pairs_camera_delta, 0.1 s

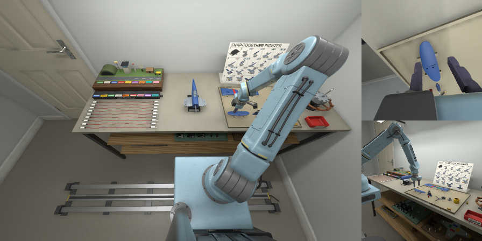R 366 -67 817, 0 53 85, 11 -84 53, 48. Base. Camera 722, 0 -53 -85

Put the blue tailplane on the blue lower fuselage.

position x=+21 y=+14 z=+5 rotation rx=+0.0 ry=-3.0 rz=-4.9 | base forward=+0 left=+0 turn_left=+0.0
